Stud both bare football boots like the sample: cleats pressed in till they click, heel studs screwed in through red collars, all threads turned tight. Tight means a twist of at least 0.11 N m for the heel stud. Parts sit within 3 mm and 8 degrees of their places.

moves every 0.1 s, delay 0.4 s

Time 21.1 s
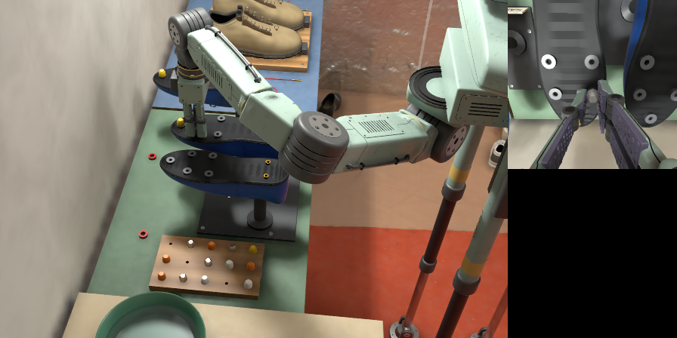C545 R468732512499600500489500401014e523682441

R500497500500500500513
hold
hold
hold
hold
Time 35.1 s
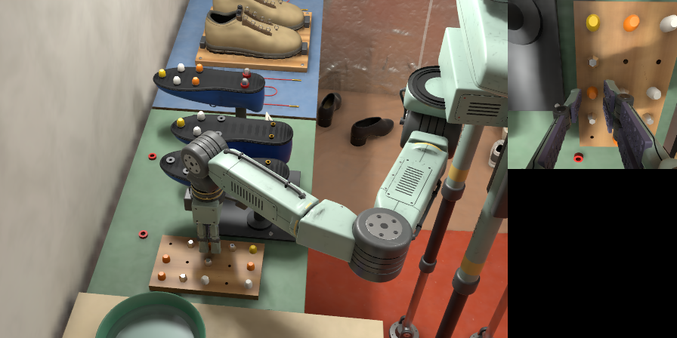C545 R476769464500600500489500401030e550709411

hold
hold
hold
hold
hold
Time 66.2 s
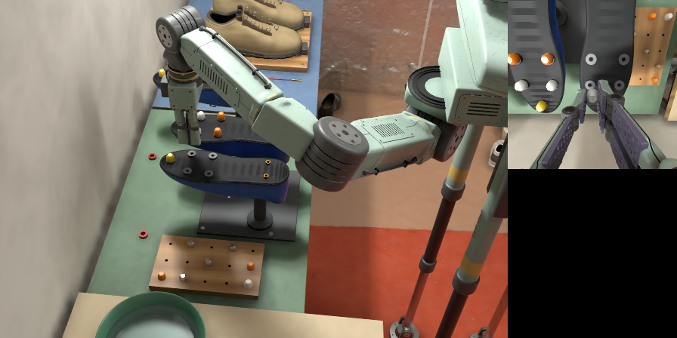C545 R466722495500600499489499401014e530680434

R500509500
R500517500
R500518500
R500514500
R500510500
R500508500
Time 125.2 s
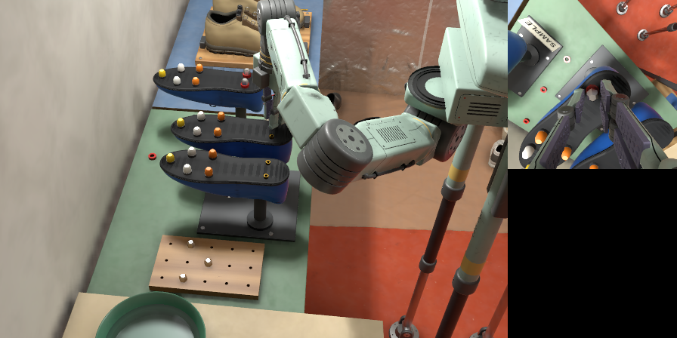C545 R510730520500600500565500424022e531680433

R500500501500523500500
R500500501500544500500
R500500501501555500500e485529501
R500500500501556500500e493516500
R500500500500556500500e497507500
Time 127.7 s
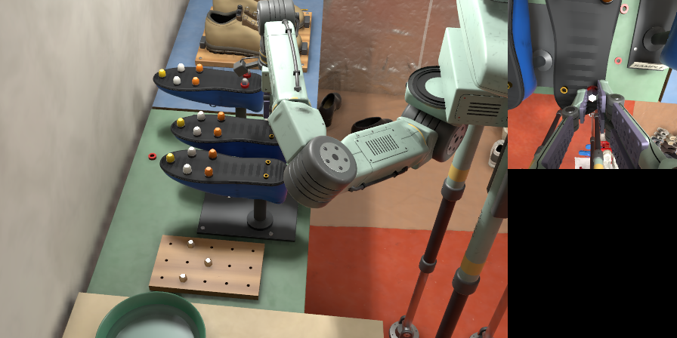C545 R510730520501600500504500600014e526689433

R499500501501541500500
R499500501501524500500
hold
R499500501500502500500
hold
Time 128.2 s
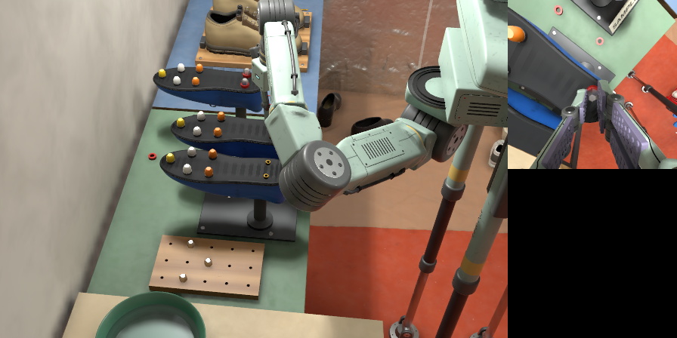C545 R510730520500600499586500551014e524692434

hold
R499500501500499501510
R499500501500499501508
hold
R500500500
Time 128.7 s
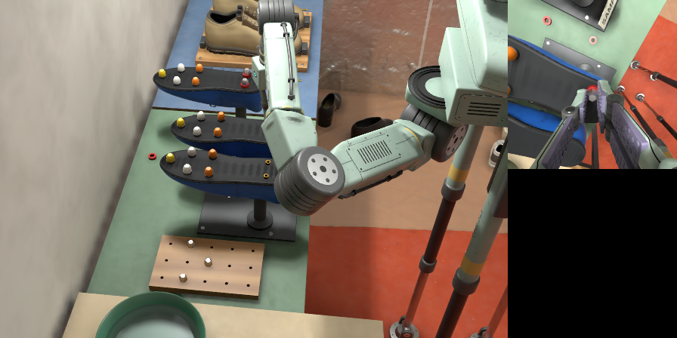C545 R510730520501600499595500530014e522696435

R501500500500496500500e503495498
R501500499501477500500e509486496
R500500499501456500500
R500500499500445500500e515472496
R500500500500443500500e517468498
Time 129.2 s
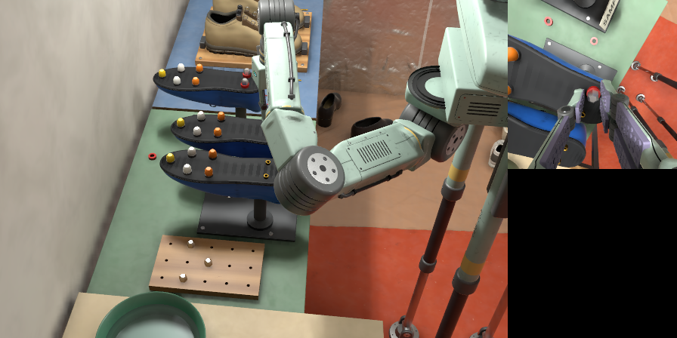C545 R510730520500600499595500531022e522696435

R500499500500442500500
R500500500501443500500e510485499
R500500500501443500500e503497499
R500500500500444500500e502497500
R500500500500443500500e500499501
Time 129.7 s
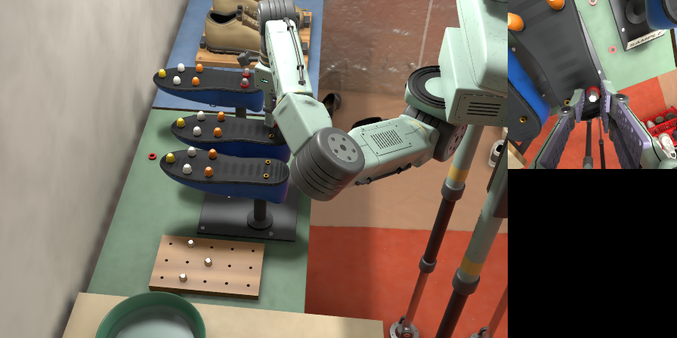C545 R510730520500600499540501592022e528684433

R500500500500443500500e499502500
R500500500500443500500e498503500
R500500500500443500500e499501500
R500500500500443500500e500500500
R500500500500442500500e501499500
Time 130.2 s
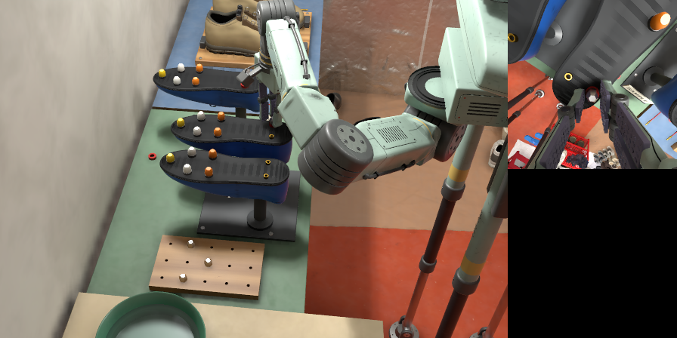C545 R510730520500600500441500581022e531680433

R500500500500443500500e501499500
R500500500500443500500e500500500
R500500500500442500500e500499500
R500500500500442500500e500500500
R500500500500443500500e498504500
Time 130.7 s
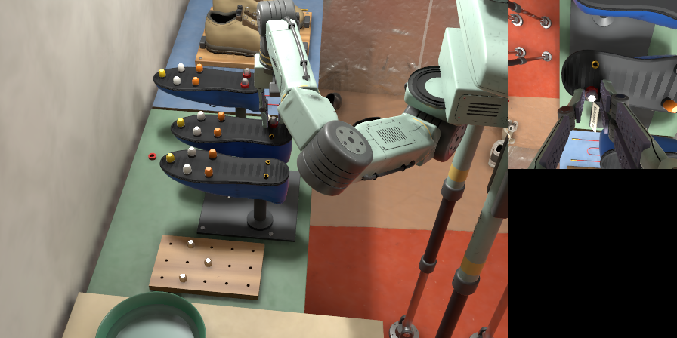C545 R510730520500600500400500491022e531681433

R500500500500442500500e500500500
R500500500500443500500e501498500
R500500500500442500500e499501500
R500500500500443500500e500499500
R500500500500445500500e501498500
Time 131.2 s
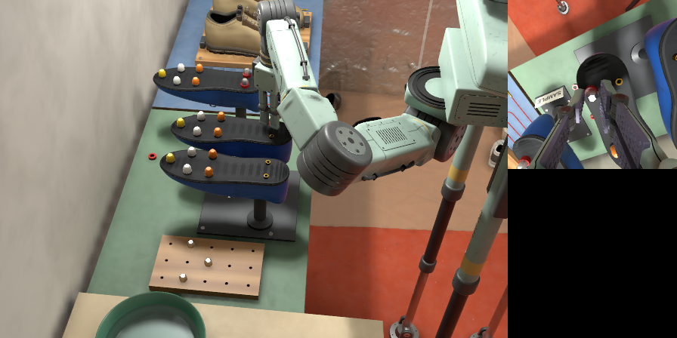C545 R510730520500600500457500410022e531681433

R500500500500454500500e501499500
R500500500500467500478e497506500
R500500500500480500500
R500500500500490500500
hold
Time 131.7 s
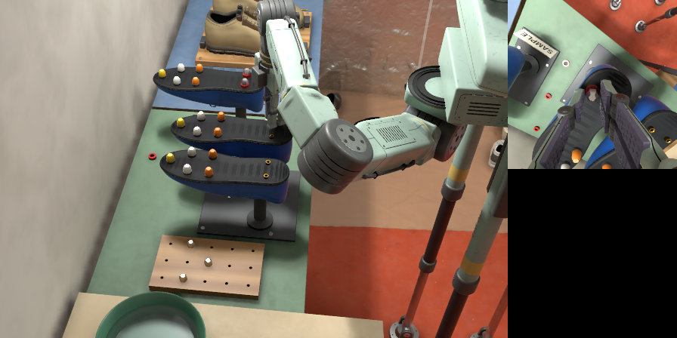C545 R510730520500600500555500416022e531680433

R500500500500503500500
R500500500500523500500
R500500500500544500500
R500500500500555500500e485527502
R500500500500556500500e493513501
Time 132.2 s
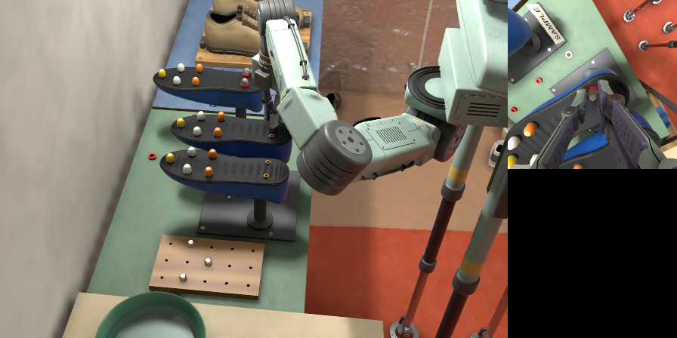C545 R510730520500600500574500433014e531681433

R500500500500556500500e501498499
R500500500500557500500e501499499
R500500500500557500500e500501499
R500500500500557500500e500501500
R500500499500558500500e499503500
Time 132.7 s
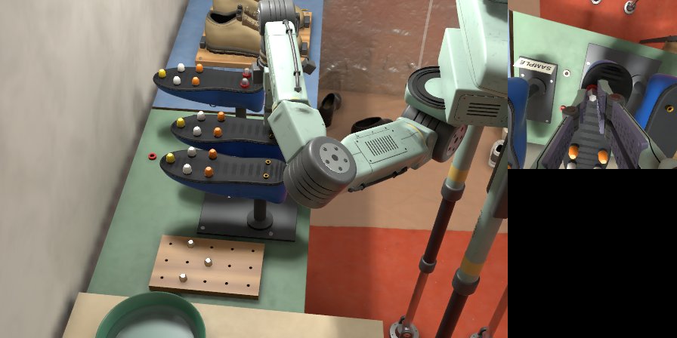C545 R510730520500600500501500400013e526690433

R500500499500557500500e500500501
R500500499500556500500e502497499
R499500500500557500500e500499500
R499500500500556500500e500499501
R499500500500557500500e499502500
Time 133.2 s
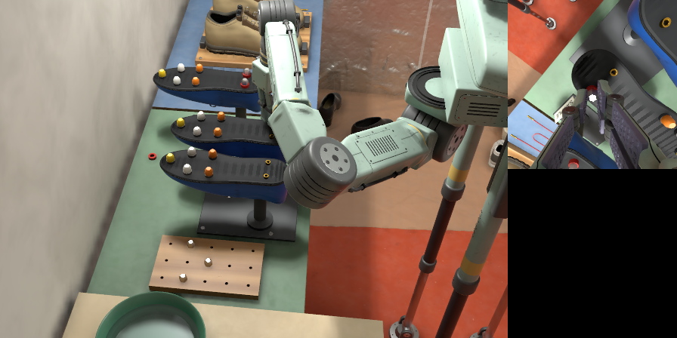C545 R510730520500600500420500440013e526690433

R499500500500557500500e499502500
R499500500500557500500e500500500
R499500500500556500500e501498500
R499500500500556500500e501498499
R499500500500557500500e501497500
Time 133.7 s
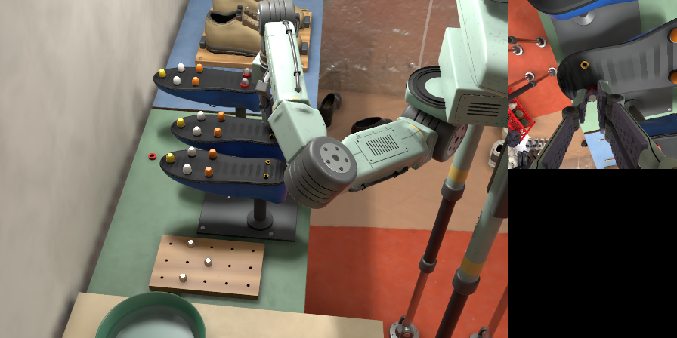C545 R510730520500600500411500546013e526689433

R499500500500557500500e498503500
R499500500500557500500e500500500
R499500500500557500500e499502500
R499500500501556500500e499503500
R499500500501556500500e495511501
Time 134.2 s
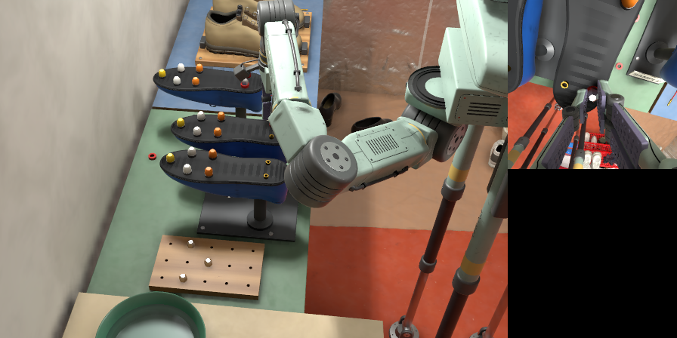C545 R510730520501600500483500599013e526689433

R499500501500549500500
R500500501500542500500e489520504
R500500500501525500500
hold
hold
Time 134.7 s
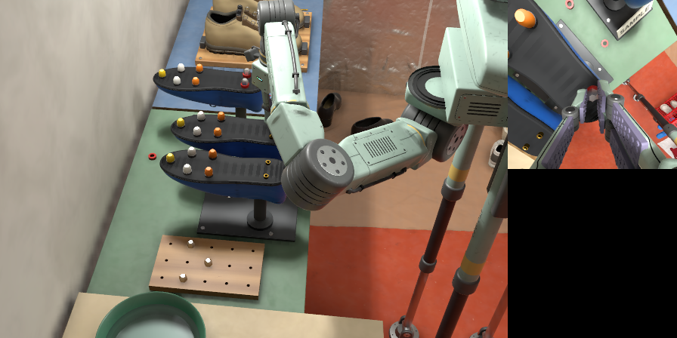C545 R510730520500600500582500558013e525691433

R500500500500500500500
R500500501500500500510
R500500501500500500508
hold
hold
R500500499500496500500
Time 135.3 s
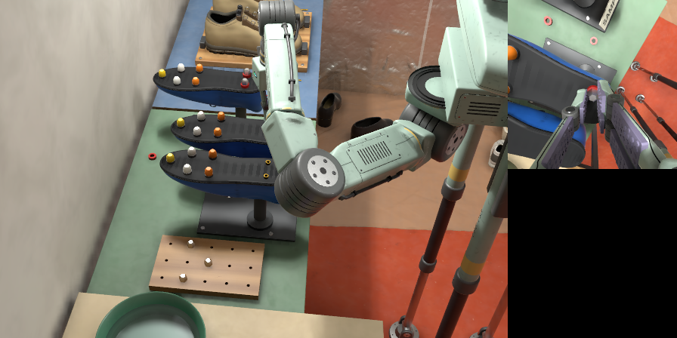C545 R510730520500600500595500531013e522697434

R500500499500477500500e507487497
R500499500500456500500
R500499500500445500500e515471496
R500500500500443500500e517469496
R500500500500444500500e518469498
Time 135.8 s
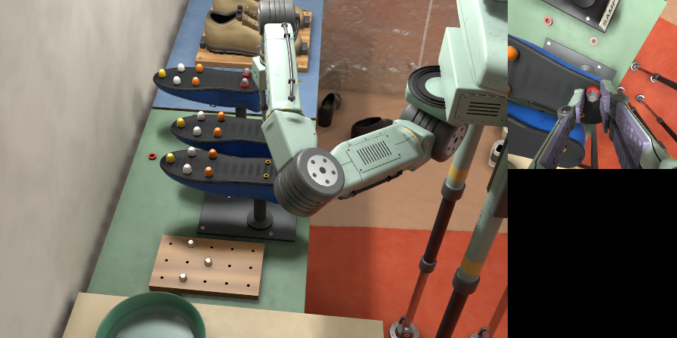C545 R510730520500600500595500533022e522697435

R500500500500443500500e512480499
R500500500500442500500e505493499
R500500500501442500500e501500499
R500500500500442500500e500501499
R500500500500443500500e500500500
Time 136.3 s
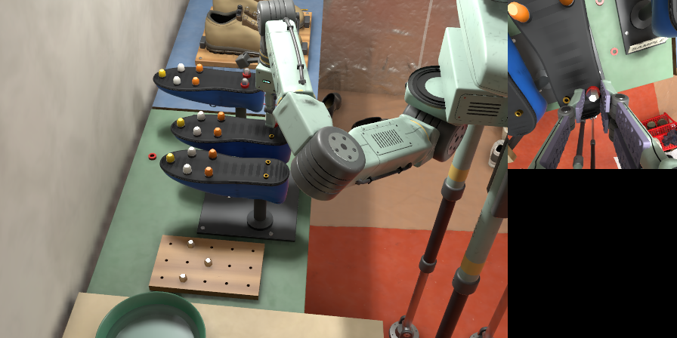C545 R510730520500600499531500595021e529682433

R500500500500444500500e500500500
R500500500500442500500e498504499
R500500500500442500500e501500500
R500500500500443500500e502498500
R500500500500442500500e499502500
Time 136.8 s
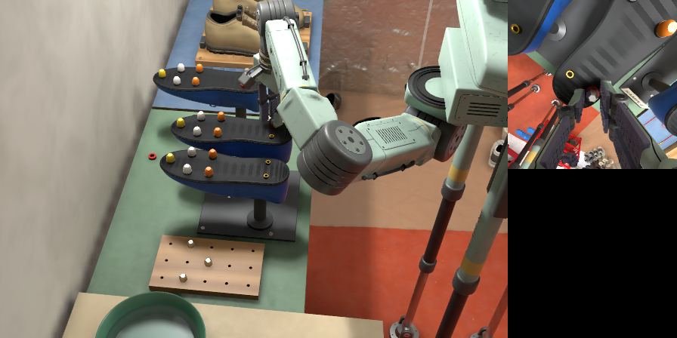C545 R510730520500600500434500575021e531681433

R500500500500442500500e500499500
R500500500500443500500e501498500
R500499500500443500500e499501500
R500500500500442500500e501499500
R500500500500442500500e501498500
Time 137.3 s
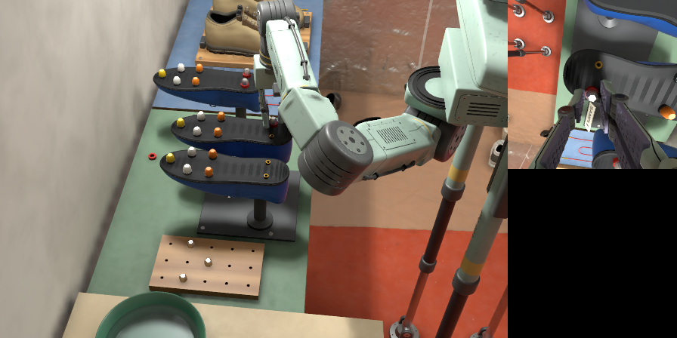C545 R510730520500600500402500481021e531681432

R501500500500442500500e499502500
R501500500500442500500e497505500
R501501501500442500500e500498501
R501500502500445500500e499499501
R501499501500455500500
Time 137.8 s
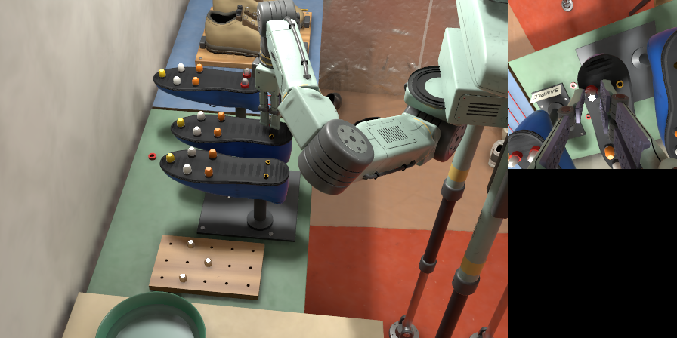C545 R510730520500600500467500406022e531680432

R500500501500466500479e499500501
R500500501500480500500
R500500501500491500500
R500500500500497500500
R500500500500503500500
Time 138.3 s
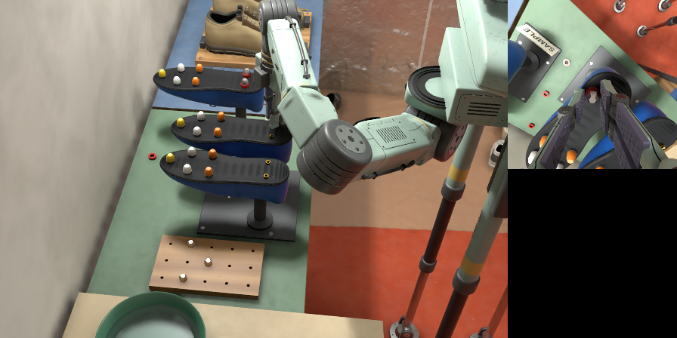C545 R510730520500600500560500420022e531680433

R500500499500522500500
R500500499500542500500
R500500498500553500500
R500500498500555500500e494515499
R500500498500556500500e499506498
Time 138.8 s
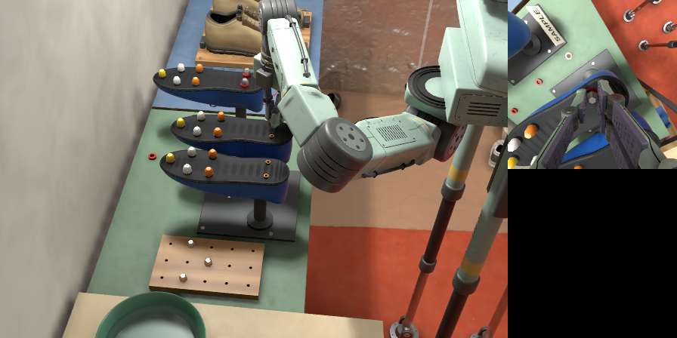C545 R510730520500600500574500433014e531680433

R500500498500555500500e501501499
R499500498500555500500e502500498
R499500498500555500500e502498500
R499500498500555500500e502498499
R498500498500556500500e502498499
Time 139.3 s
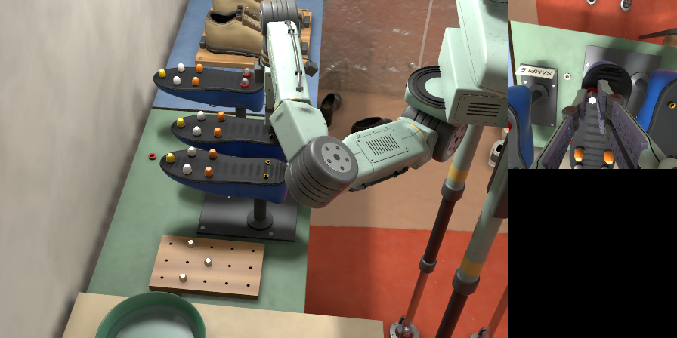C545 R511730520500600500503500400014e526689433

R498500499500556500500e499502500
R498500499499556500500e499500501
R498500499499555500500e499500501
R498500500500555500500e500499501
R498500500500556500500e502495500
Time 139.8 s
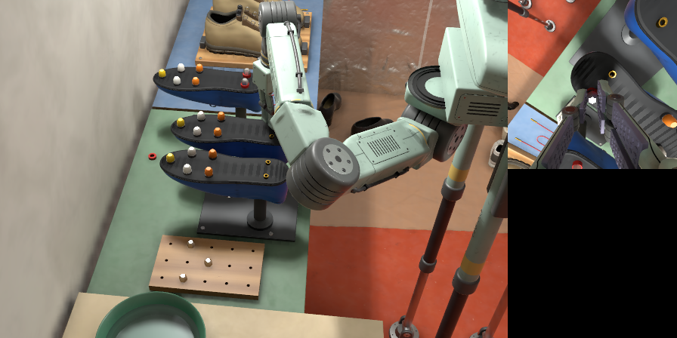C545 R510730519500600501412500452014e527689432

R498500500500555500500e500498501
R498500501500555500500e499500501
R498500501500555500500e499499501
R499500501500555500500e498501501
R499500501500555501500e500498501
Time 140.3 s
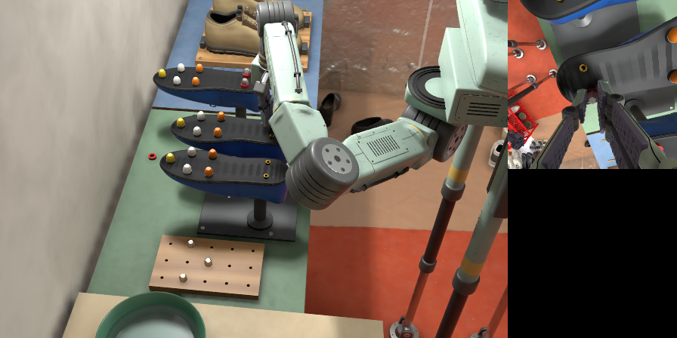C545 R509730519500600500413500549014e527689432

R499500501500550501500e498503501
R499500501500542500500e498502501
R500500500500525500500
R500500500500511500500
hold
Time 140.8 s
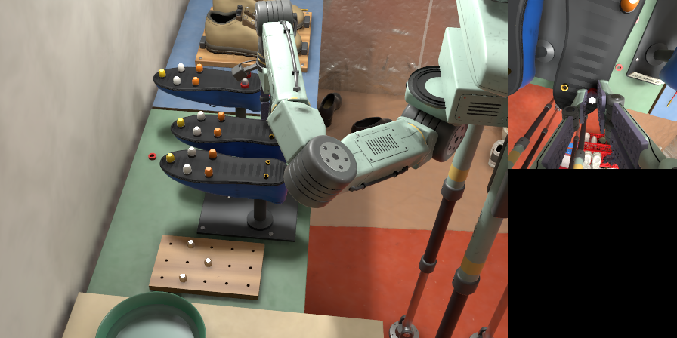C545 R509730520501600500483500599014e526689433

hold
R500500499500501500510
R500500499500500500508
hold
hold
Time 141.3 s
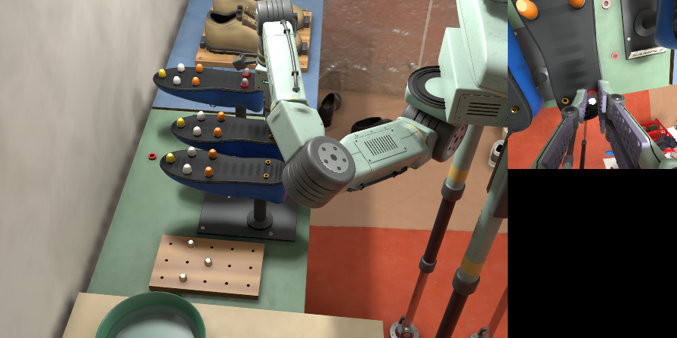C545 R509730520500600500531500595015e525690434

R501499501500500500507
R501495501
R500490501e501493502
R499483504e500488506
R498480509500499500500e497485511
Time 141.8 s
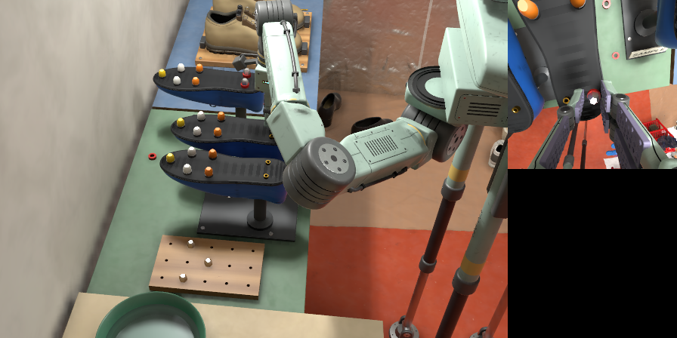C545 R509730520500600500532500595023e525690433

R495487521500497500500e490485520
R491496532500496500500e483487529
R491509536500496500500e480494532
R492520533500496500500e482500527
R494533522500496500500e486508516
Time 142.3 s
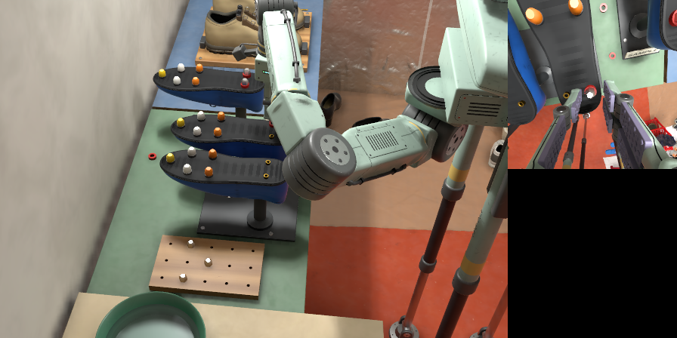C545 R509724522500600500531500595030e525686436

R496543513501496500500e490514506
R499550505501496501500e493519499
R500551501501496501500e495520496
R501552499500495500500e495521495
R500551499500495500500e494522498
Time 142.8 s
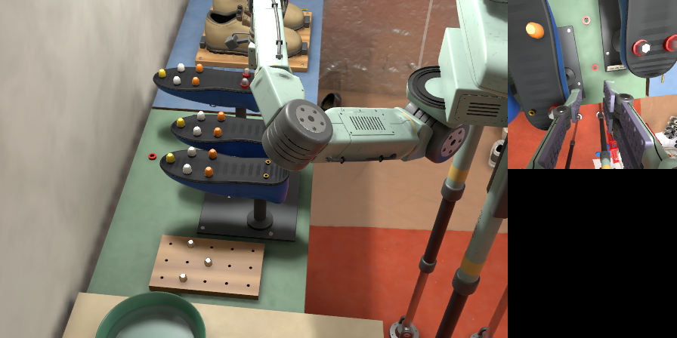C545 R505730538501600499524501597030e516683450

R500546500500496500500e494522499
R501538500501497500500e496518500
R501526500
R500515500500499501500
R500507500500499501500
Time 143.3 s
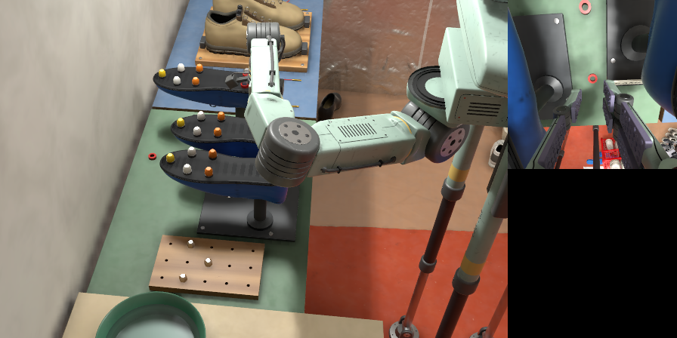C545 R504757539500600499516501599030e513694449

hold
hold
hold
R500506499
R499511499
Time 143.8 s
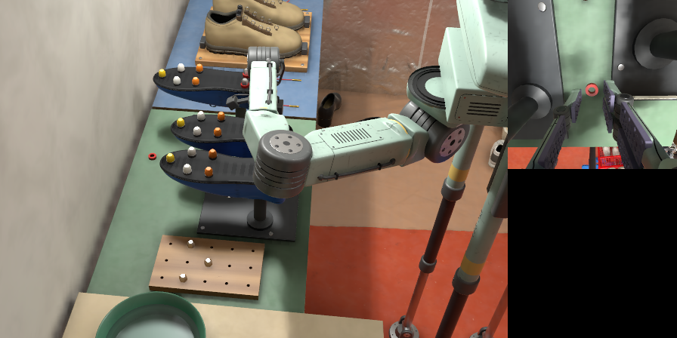C545 R504770539500600500513500599030e511700449

R499512499
R500509500
R501506500
R500503500
hold
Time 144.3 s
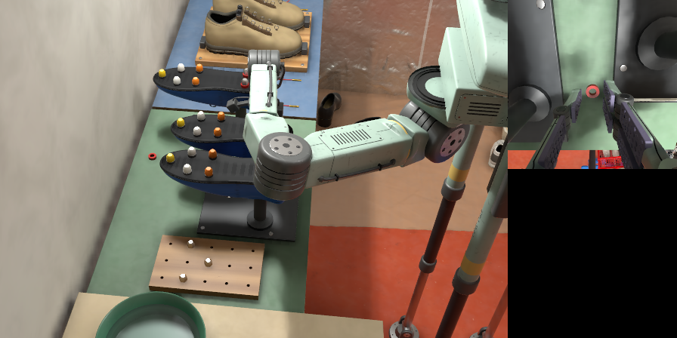C545 R504771539500600500513500599030e511701449

hold
R500500500500500500486
hold
hold
hold
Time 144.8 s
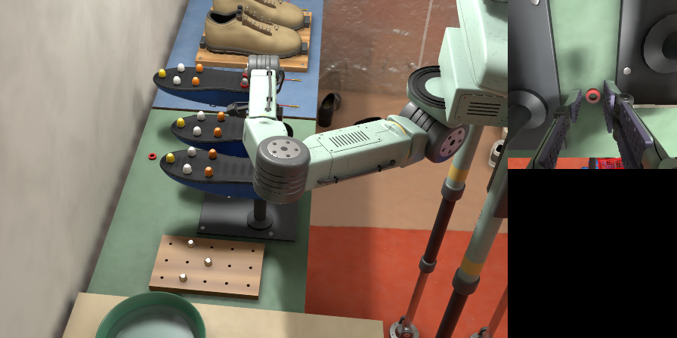C545 R504775538500600500513500599030e511703449

hold
hold
R500500500500500500497
hold
hold
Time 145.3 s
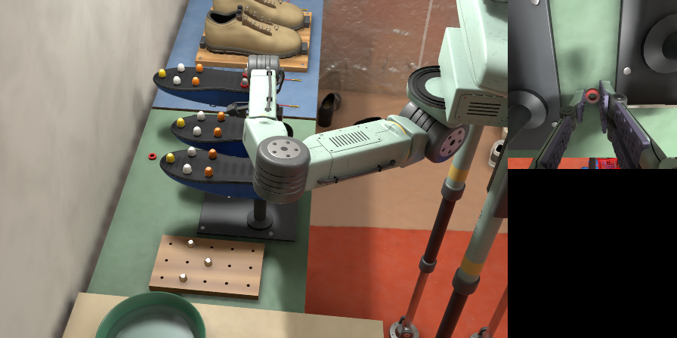C545 R504775538500600500513500599018e511703449

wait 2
R500494500
R500486500
R500473500e504483498
R500461500e505479499
R500451499e507475499
R500449499e507477499
R500455498500499499500e507480499
R500463497500497499500e507482499
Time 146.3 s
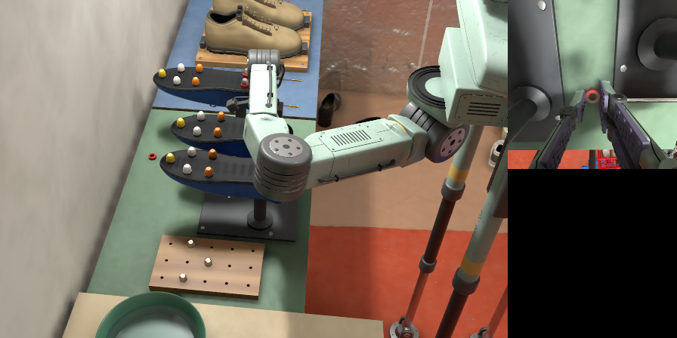C545 R504769538500600500513500599018e512700449

R500474497500492500500e506486499
R500480498500487500500e505488500
R501481497499483500500e506485500
R501479496499481499500
R500478496500480500500e503496498
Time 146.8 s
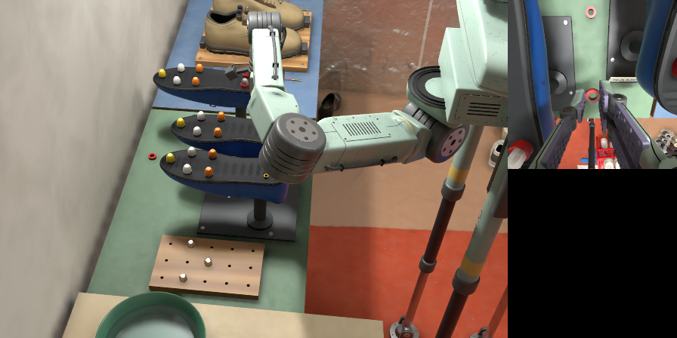C545 R504745538500600500511500599018e515688448

R500479496500480500500e501501498
R501480495500480500500e505494498
R501480495500481500500e509486497
R501479493500481500500e511484496
R501479493500481500500e507492496
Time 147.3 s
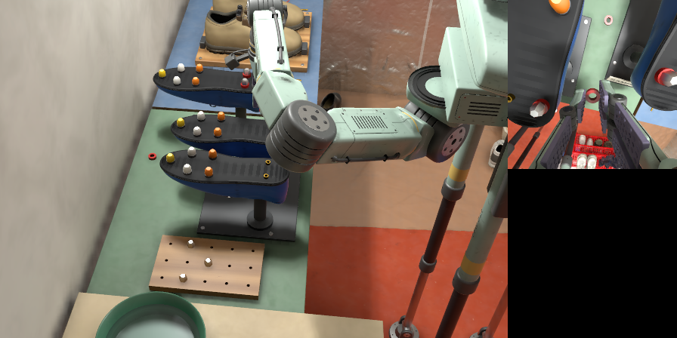C545 R505734536500600500481500598018e518682447

R501480491500480500500e503500496
R501481490500480500500
R502482489500480499500
R503483488500481499500
R503484486500481500500
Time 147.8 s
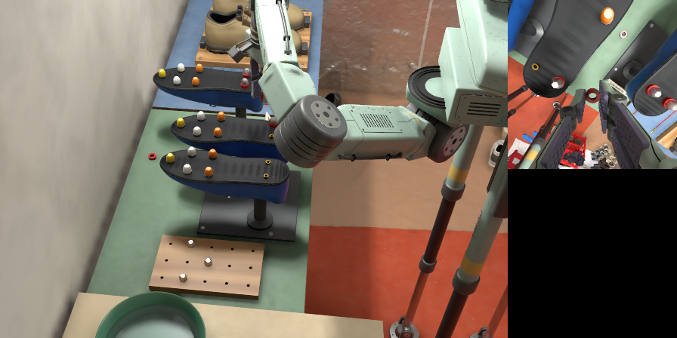C545 R505723533500600500448500585018e522678445

R502486484499481500500e508500490
R503488482499480500500e508503489
R503491481500480500500e514498487
R503494480500481500500e519493485
R503496479500481500500e520494484
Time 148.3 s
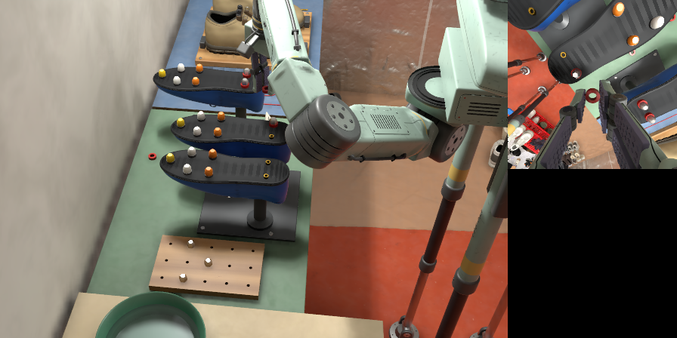C545 R506715527500600501423500564018e527674441

R503502480500481499500e520496485
R503508482500480499500
R502514486499481500500
R502518491499482500500e506506491
R501519495500485500500e497515492
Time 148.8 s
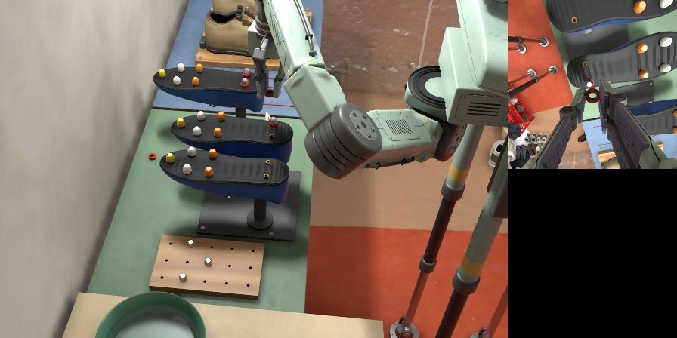C545 R508709516500600500405499530018e535673434

R500519497500489500500e496515493
R500517499500494500500e498509496
R501514500
R500508500
hold
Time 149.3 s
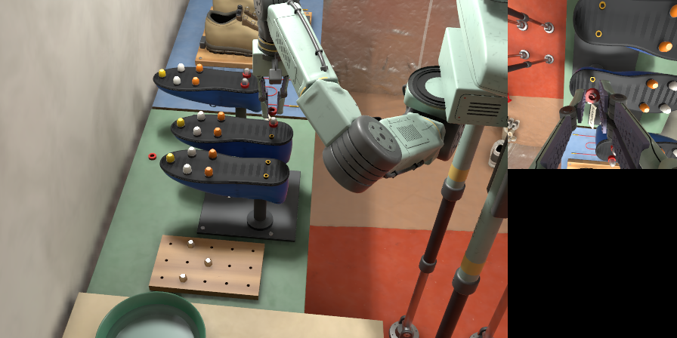C545 R509716510500600500400500497018e540675428

R500500500
hold
R500502500
R500509500
R500516500
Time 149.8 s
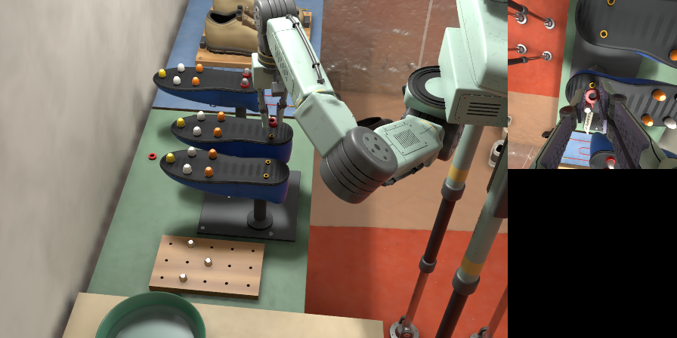C545 R509722510500600500400500492018e539679426

R500517500
R500514499
R500510500e501502498
R500507500
R500505500
R500505500
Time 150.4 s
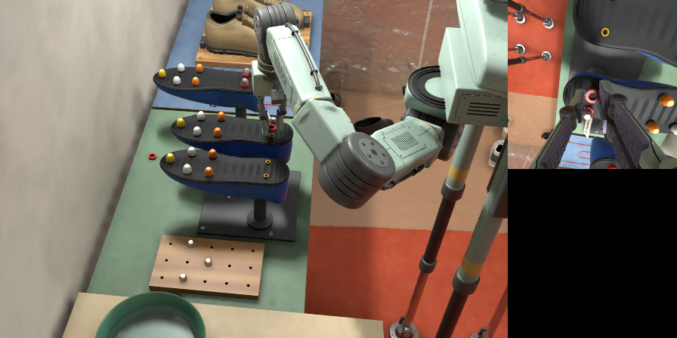C545 R509728510500600500400500492018e539681425

R500505500
R500504500
hold
hold
R500501500500500500509
